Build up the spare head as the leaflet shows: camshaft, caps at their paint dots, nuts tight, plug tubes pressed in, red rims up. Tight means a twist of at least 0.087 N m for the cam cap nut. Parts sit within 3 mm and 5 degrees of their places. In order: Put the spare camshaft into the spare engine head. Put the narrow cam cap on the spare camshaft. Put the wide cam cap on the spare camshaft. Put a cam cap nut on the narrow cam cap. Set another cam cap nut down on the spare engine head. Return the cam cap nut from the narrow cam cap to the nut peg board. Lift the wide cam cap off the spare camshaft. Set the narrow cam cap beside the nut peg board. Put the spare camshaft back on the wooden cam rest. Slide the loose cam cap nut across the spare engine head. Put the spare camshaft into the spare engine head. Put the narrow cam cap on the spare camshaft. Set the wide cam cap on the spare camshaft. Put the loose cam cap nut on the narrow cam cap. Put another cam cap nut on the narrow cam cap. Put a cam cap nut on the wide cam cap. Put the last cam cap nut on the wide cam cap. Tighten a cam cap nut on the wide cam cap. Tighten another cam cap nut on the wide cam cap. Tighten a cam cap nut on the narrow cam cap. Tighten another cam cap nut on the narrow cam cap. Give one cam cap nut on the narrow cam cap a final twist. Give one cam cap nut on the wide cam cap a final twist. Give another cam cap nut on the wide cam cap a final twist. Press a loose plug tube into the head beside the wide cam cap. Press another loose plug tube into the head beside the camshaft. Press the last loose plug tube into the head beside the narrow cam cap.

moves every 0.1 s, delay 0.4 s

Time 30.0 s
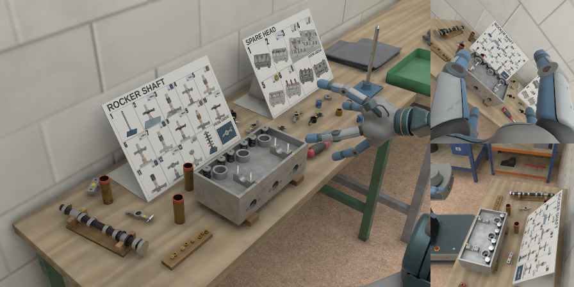C534 R565647491425534557561502579160t500407658i593500658m500593658r407500658e601593403

hold
R500497500
R500490500e500491500
R500482500e500482500
R500478500e500478500
R500480500e500479500
R500484500e501482501
Re501490501
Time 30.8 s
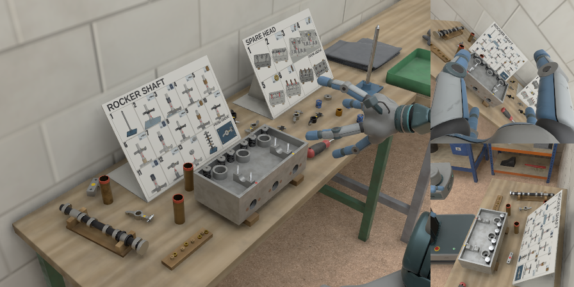C534 R565643491425534557561502580160t500407658i593500658m500593658r407500658e601589403

hold
hold
hold
hold
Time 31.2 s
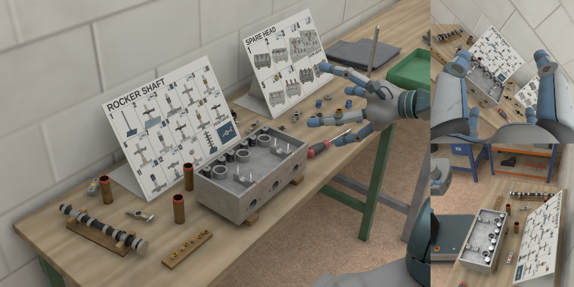C534 R565636491425534557561502579160t500407658i593500658m500593658r407500658e601582403

R487499499503498494500t500506500i494500500m500494500r506500500e493499490
R471499497506495486500t500512500i488500500m500488500r512500500e484499481
R455499495509491479500t500511500e476501474
R447500494512489475500t500511499i489500499m500489499r511500499
R443500494513487474500t500511500i489500500m500489500r511500500
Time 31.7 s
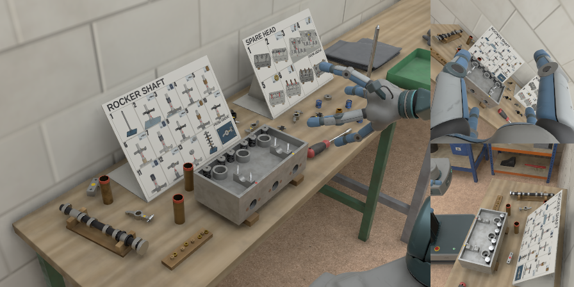C534 R563636491425535556560499580160t500408658i592500658m500592658r408500658e600582402

R441499493513485474500t500511500i489500500m500489500r511500500
R441500494514485475500t500512500i488500500m500488500r512500500
R441501494514484476500t500511500i489500500m500489500r511500500
R441502493514483477500t500511500i489500500m500489500r511500500
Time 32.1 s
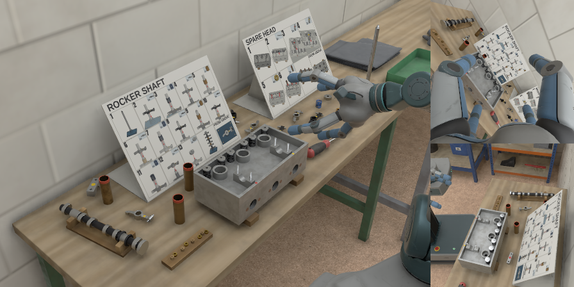C534 R545637488430548553544471585138t500422658i579500658m500579658r421500658e591584391

R440502493515483478500t500512500i489500500m500489500r511500500e504509526
R440504493516483479500t500512500i489500500m500489500r511500500e498506533
R441505494517483480500t500512500i489500500m500488500r512500500e488502537
R441507494517482480500t500512500i488500500m500488500r512500500e476496538
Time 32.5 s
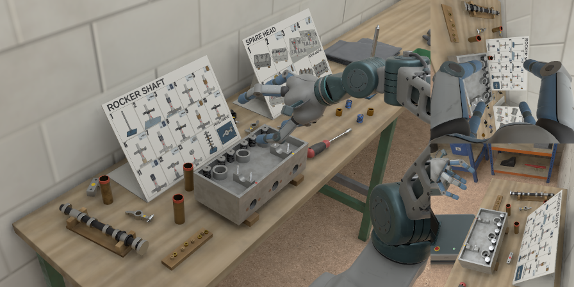C534 R520637485437561549508443582111t500436658i566500658m500566658r434500658e591589391

R441509494516482480500t500512500i488500500m500488500r512500500
R441512494514481479500t500507500i488500500m500488500r512500500
R441515494511480478500t500506500i489500500m500493500r507500500
R443519494507480476500i494500500m500494500r506500500
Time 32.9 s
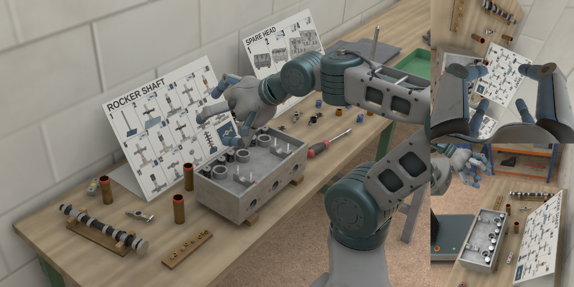C534 R492640481444567549464427559079t500453658i552500658m500551658r449500658e586590406

R445522495503480475500t500503499i496500499m500496499r504500499
R446526496498479475500t500508497i489500496m500487496r513500496
R448529497494479475500t500501500i499500500m500498500r502500500
R450532497490478476500
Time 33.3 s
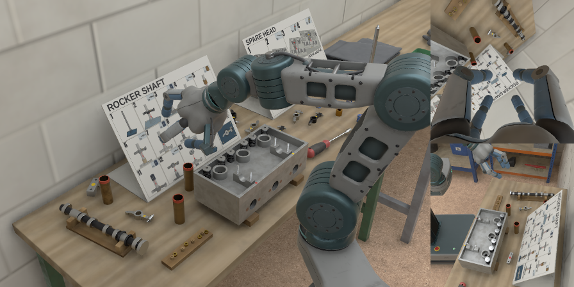C534 R468646478453576546429437531060t500462658i539500658m500541658r459500658e562583418

R452535497488478477500
R455539498487479480500
R459543498486481482500t500499500
R467548499488484487500
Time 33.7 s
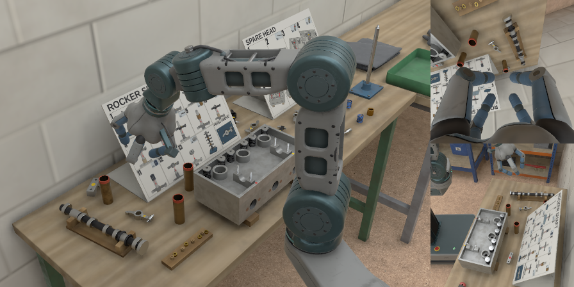C534 R446658474474593527405471507051t500465657i535500657m500535657r465500657e527584427

R476552500491488492500
R488550500496494496500
R496545500
R500534500
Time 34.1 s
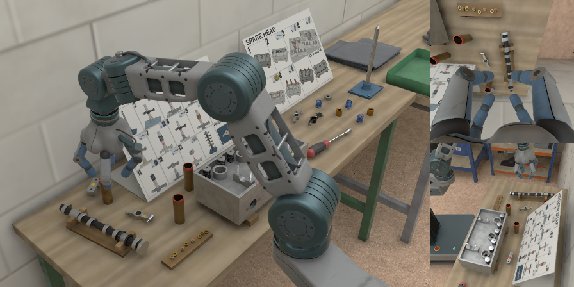C534 R431674472495600506401496484054t500463657i537500658m500537658r463500658e495601437

R501523501
R500511501
R500503500500500501500
hold
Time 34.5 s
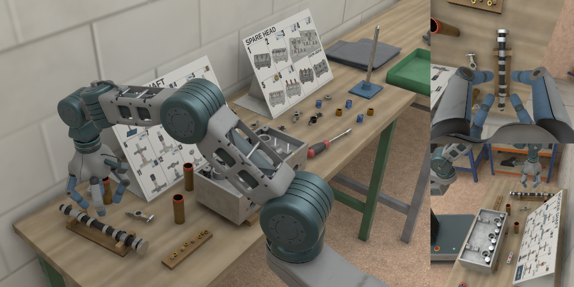C534 R426696472501600500403501476055t500463657i537500658m500537658r463500658e487610440

hold
R499509500
R499518499
R499522500
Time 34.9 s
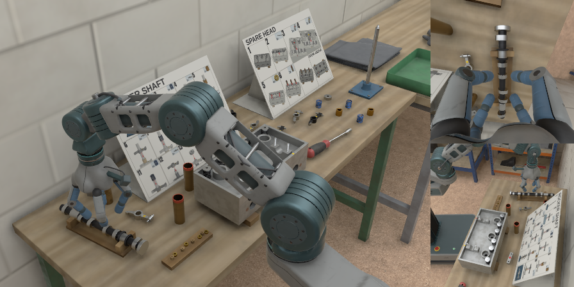C534 R427699472500600500403500476055t500463657i537500658m500537658r463500658e487611441

R500522500
R500520500
R500518500
R500516500
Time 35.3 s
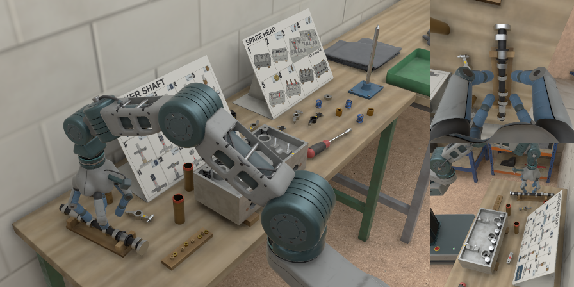C534 R426704472500600500403500476055t500463657i537500658m500537658r463500658e486613442

R501514500
R501508500
R500502500
hold
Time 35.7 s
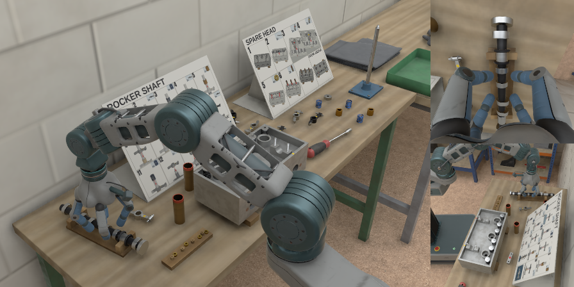C534 R426713472500600500403500476055t500463657i537500658m500537658r463500658e484617442

Rt500506500i494500500m500494500r506500500
Rt500512500i488500500m500488500r512500500
Rt500512500i487500500m500488500r512500500
Rt500512500i487500500m500487500r513500500
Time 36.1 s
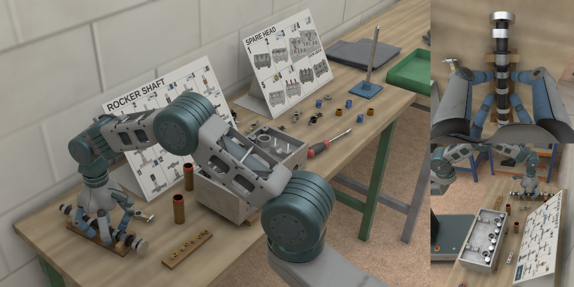C534 R426715472500600500403500476055t500463657i537500658m500537658r463500658e484617443

Rt500510500i487500500m500487500r513500500
Rt500504498i494500497m500494497r506500497
Rt500510494i484500491m500484491r516500491
Rt500516490i475500484m500475484r525500484
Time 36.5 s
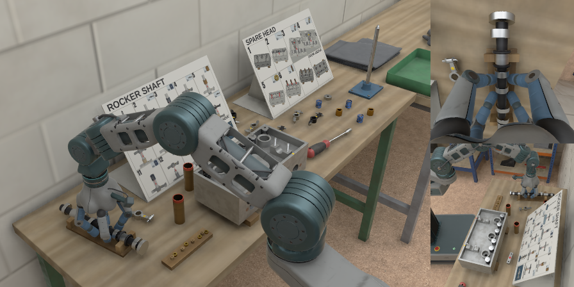C534 R426715472500600500403500476031t500475658i525500658m500525658r474500658e484617443

Rm500476486r524500486
Ri477500487
Rm500478487
Rt500514493
